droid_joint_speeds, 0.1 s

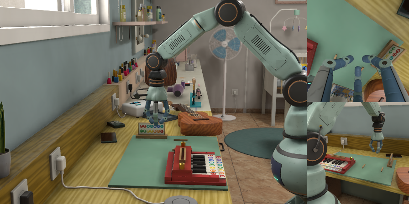R joints 16 28 92 4 50 72, 496 -144 113, 1 1 -100, -1 -100 -1, 26, tips 0 -21 147, 18 10 147, -18 10 146. Torso joints 196. Base. Camera 371 1483 521, 8 -98 -20, -100 -8 -1

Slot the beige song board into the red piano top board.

[0.36, 0.42, -0.77, 0.02, 0.42, -0.35, 0.82, 0.000, 0.000, 0.000, 0.000, 0.000, 0.000, 0.000, 0.000, 0.000, 0.000, 0.000, 0.000, 0.00]
